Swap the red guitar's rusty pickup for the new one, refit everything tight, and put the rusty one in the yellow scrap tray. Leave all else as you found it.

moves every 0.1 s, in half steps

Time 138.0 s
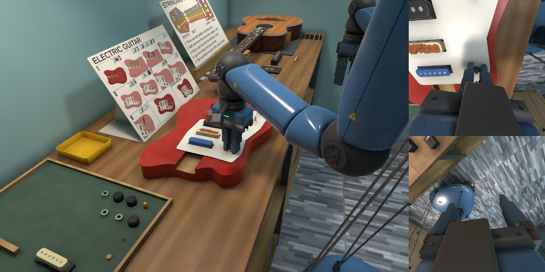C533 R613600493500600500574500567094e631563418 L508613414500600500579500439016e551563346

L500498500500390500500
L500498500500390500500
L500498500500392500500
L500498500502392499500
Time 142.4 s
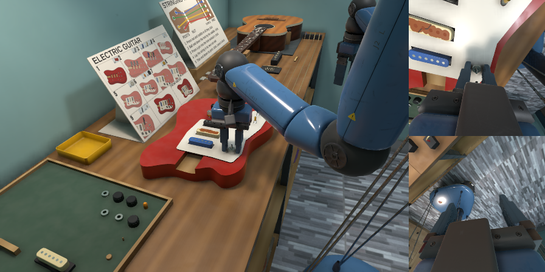C533 R613600493500600500574500567094e631563418 L508613413500600500592500460027e551563346

L500498500500608500500
L500498500500608500500
L500500500500608500500
L500500500500610500500
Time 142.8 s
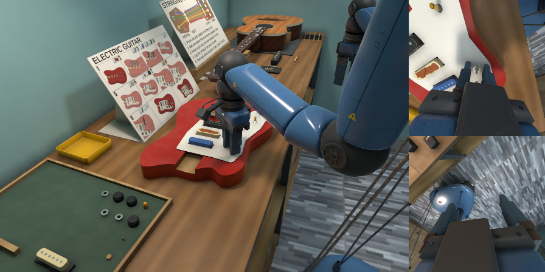C533 R613600493500600500574500567094e631563418 L508613413500600500532500405027e551563347

L500500500501610502500
L500500500501608502500
L502500499500608500500
L500498500500602500500
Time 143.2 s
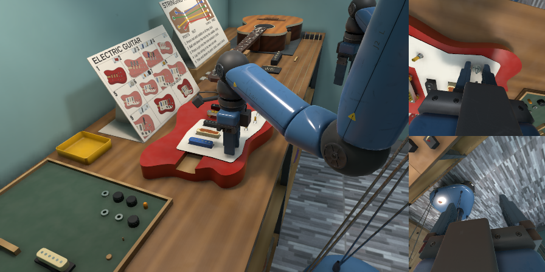C533 R613600493500600500574500567094e631563418 L508613414500600500451500413027e551563346

L500498500500564500500
hold
hold
L500500500500500500473
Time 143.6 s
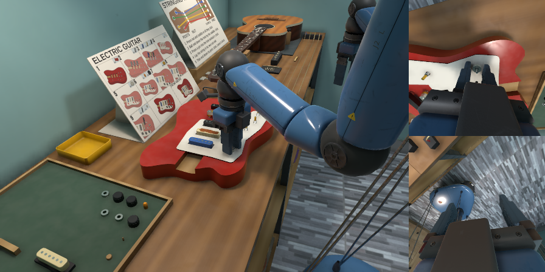C533 R613600493500600500574500567094e631563418 L508613414500600500429500430027e551563347

hold
hold
hold
hold
hold
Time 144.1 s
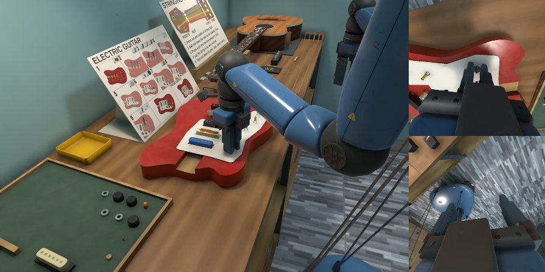C533 R613600493500600500574500567094e631563418 L508613413500600500429500430017e551563347

L500500500500452500500
L500500500500406500500
L500500500500394500500
L500500500500392500500
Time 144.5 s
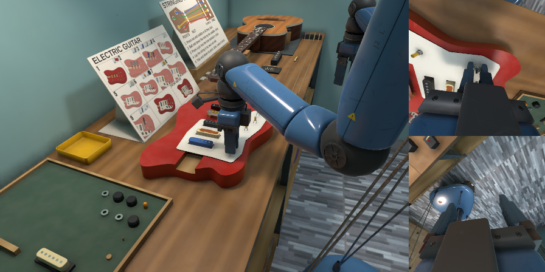C533 R613600493500600500574500567094e631563418 L508613413500600500477500403017e551563347

L500500500500390500500
L500500500500392500500
L500500500500392500500
L500500500500390500500
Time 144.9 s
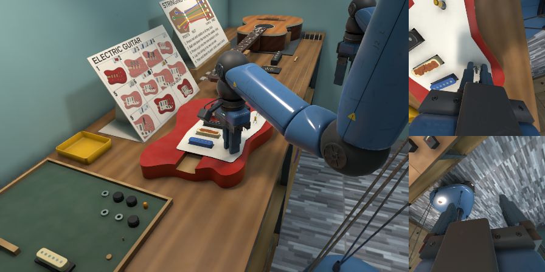C533 R613600493500600500574500567094e631563418 L508613413500600500548500412017e551563346

L500500500500390500500
L500500500500392500500
L500500500500392500500
L500500500500392500500
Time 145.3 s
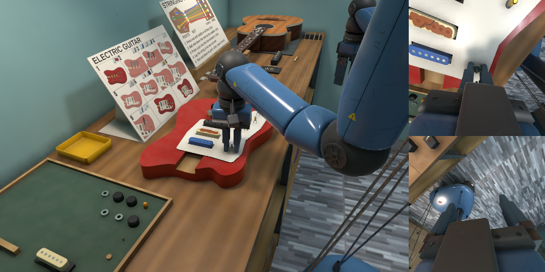C533 R613600493500600500574500567094e631563418 L508613413500600500597500477017e551563346

L500500500500392500500
L500500500500390500500
L500500500500390500500
L500500500500390500500
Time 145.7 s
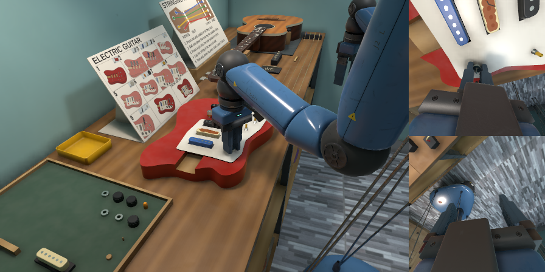C533 R613600493500600500574500567094e631563418 L508613413500600500576500565017e551563346

L500500500500392500500
L500500500500392500500
L500500500500390500500
L500500500500390500500
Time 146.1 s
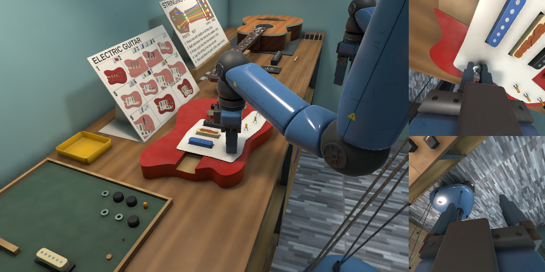C533 R613600493500600500574500567094e631563418 L508613413500600500503500600017e551563347

L500500500500392500500
L500500500500392500500
L500500500500390500500
L500500500500390500500
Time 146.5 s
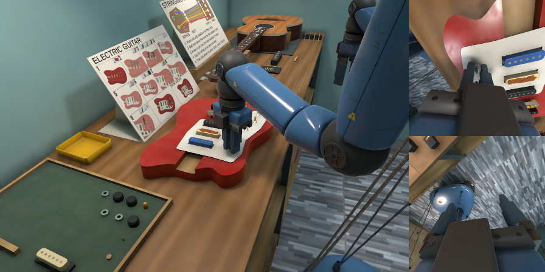C533 R613600493500600500574500567094e631563418 L508613413500600500435500576017e551563347

L500500500500392500500
L500500500500392500500
L500500500500392500500
L500500500500398500514
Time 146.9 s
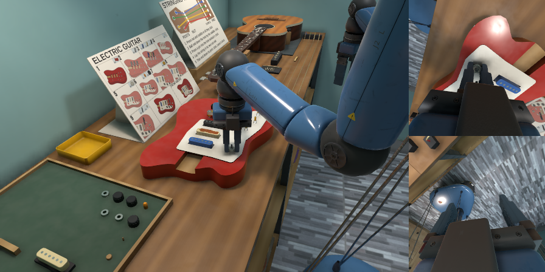C533 R613600493500600500574500567094e631563418 L508613413500600500400500493017e551563347

L500500500500436500510
hold
hold
L500500500500508500500
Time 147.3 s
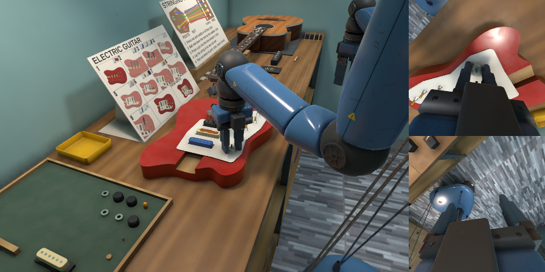C533 R613600493500600500574500567094e631563418 L508613414500600500406500465027e551563347

L500498500500546500500
L500498500500588500500
L500500500500606500500
L502500499500608500500
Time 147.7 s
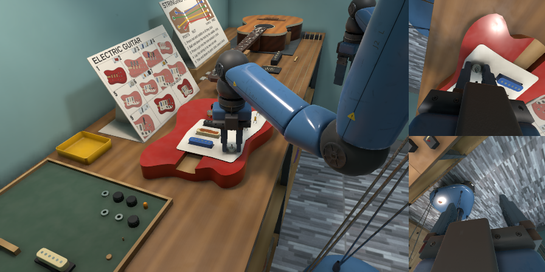C533 R613600493500600500574500567094e631563418 L508613414500600500402500520027e551563347

L502500499500608500500
L500500500500610500500
L500500500500610500500
L500498500500608500500
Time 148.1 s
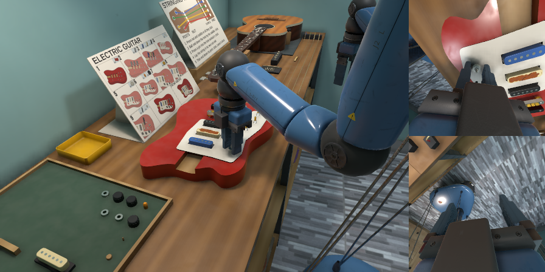C533 R613600493500600500574500567094e631563418 L508613414500600500450500586027e551563347

L500498500500608500500
L500500500500608500500
L499500498500608500500
L499500498500610500500
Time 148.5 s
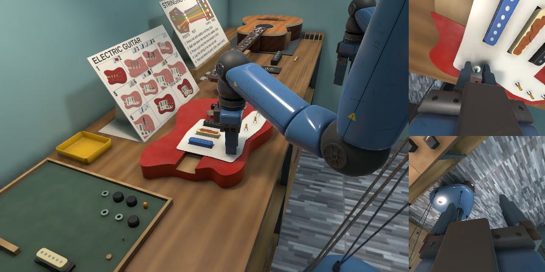C533 R613600493500600500574500567094e631563418 L508613413500600500530500595027e551563346

L500500500500610500500
L500500500500608500500
L500500500500608500500
L500498500500608500500
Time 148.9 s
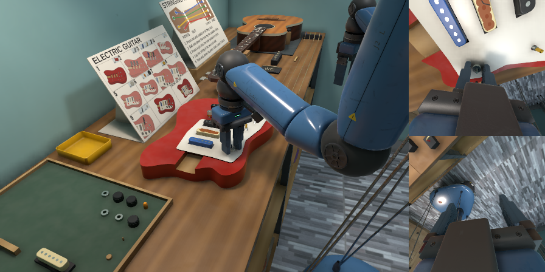C533 R613600493500600500574500567094e631563418 L508613413500600500586500551027e551563346

L500498500500610500500
L500500500500610500500
L500500500500608500500
L500500500500608500500
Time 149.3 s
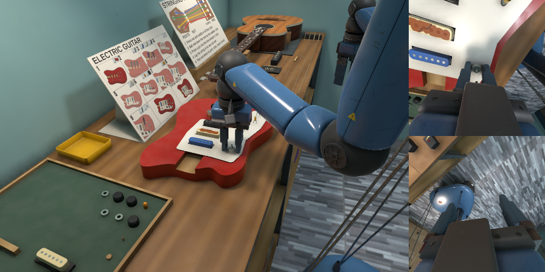C533 R613600493500600500574500567094e631563418 L508613413500600500592500461027e551563347

L500500500501610502500
L502500499501610502500
L502498499500608500500
L500498500500608500500
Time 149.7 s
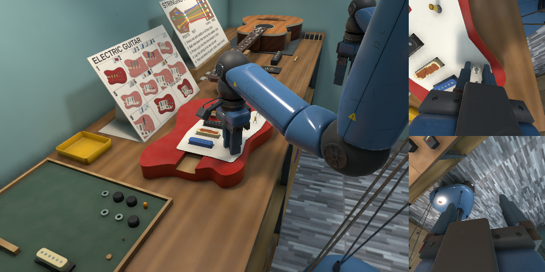C533 R613600493500600500574500567094e631563418 L508613413500600500541500409027e551563346

L500500500500608500500
L500500500500608500500
L500500500500610500500
L500500500501602502500
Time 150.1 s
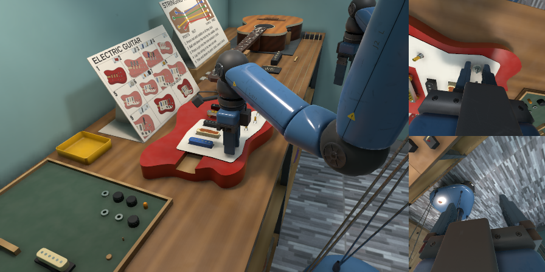C533 R613600493500600500574500567094e631563418 L508613414500600500451500413027e551563347

L500500500501562502500
L500498500500520500500
hold
L500500500500500500473
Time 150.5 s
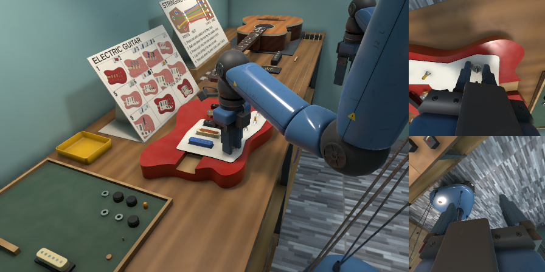C533 R613600493500600500574500567094e631563418 L508612414500600500429500430027e551563347

hold
hold
hold
hold
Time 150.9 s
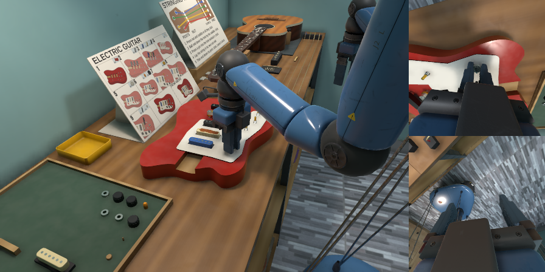C533 R613600493500600500574500567094e631563418 L508613413500600500429500430016e551563346

hold
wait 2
L500500500500454500500
L500500500500406500500
L500500500500392500500
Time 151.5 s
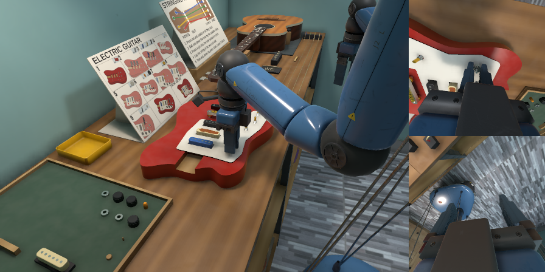C533 R613600493500600500574500567094e631563418 L508613413500600500467500406016e551563347

L500500500502392499500
L500500500502392499500
L500500500500392500500
L500500500500390500500
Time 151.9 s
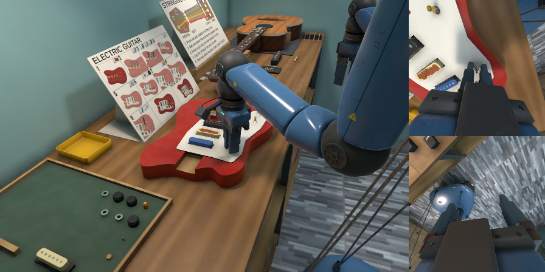C533 R613600493500600500574500567094e631563418 L508612413500600500548500412016e551563346

L500500500500390500500
L500498500500392500500
L500498500500392500500
L500500500500392500500
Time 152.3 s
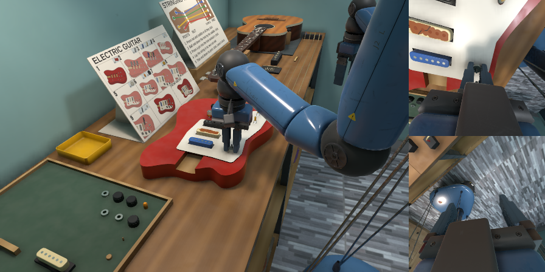C533 R613600493500600500574500567094e631563418 L508612413500600500594500466016e551563346

L500500500500390500500
L500500500502390499500
L500498500502392499500
L500498500499392498500
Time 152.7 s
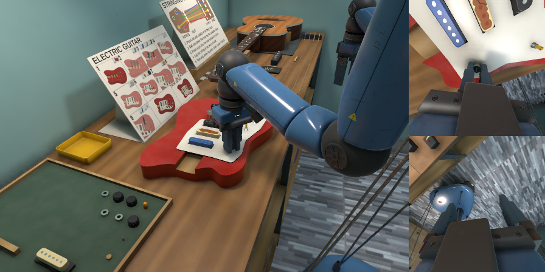C533 R613600493500600500574500567094e631563418 L508612413500600500583500556016e551563346

L500498500499390498500
L500500500500390500500
L500500500500392500500
L500500500500392500500
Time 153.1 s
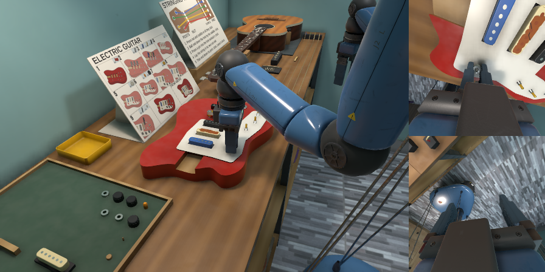C533 R613599493500600500574500567094e631563418 L508612413500600500514500599016e551563347

L500498500500390500500
L500498500500390500500
L500498500500392500500
L500498500500392500500
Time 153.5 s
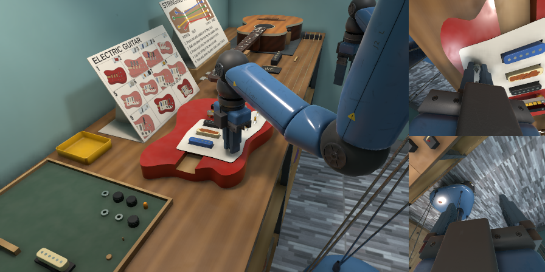C533 R613600493500600500574500567094e631563418 L508612413500600500436500577016e551563347

L500498500500390500500
L500498500500390500500
L500498500500392500500
L500498500500392500500
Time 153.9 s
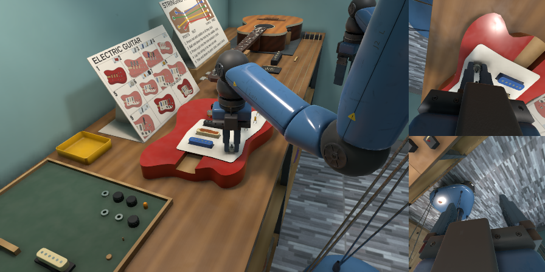C533 R613600493500600500574500567094e631563418 L508612414500600500400500503016e551563346

L500498500500398500515
L500500500500438500511
L500500500500478500500
hold
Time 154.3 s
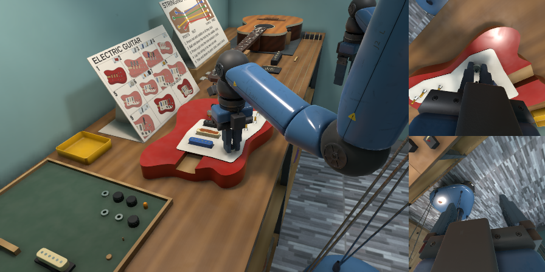C533 R613600493500600500574500567094e631563418 L508612414500600500406500465022e551563346

hold
hold
L502498499500508500500
L502498499500548500500
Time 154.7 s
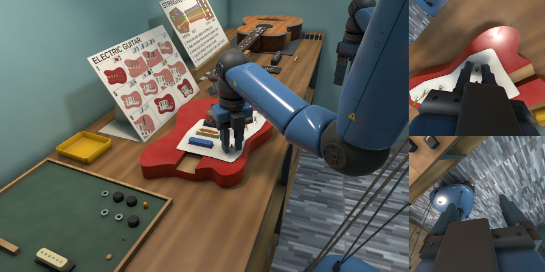C533 R613600493500600500574500567094e631563418 L508612414500600500404500472027e551563346

L500500500500588500500
L500500500500604500500
L500500500500608500500
L500500500500610500500
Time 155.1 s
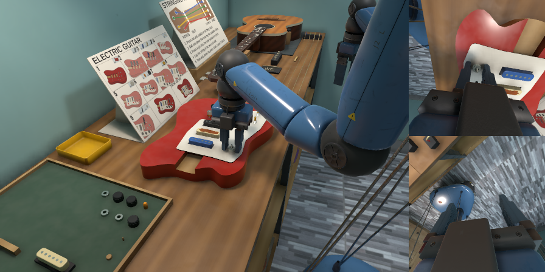C533 R613600493500600500574500567094e631563418 L508612414500600500408500540027e551563347

L500500500500610500500
L500498500500608500500
L499498498500608500500
L500500500500610500500
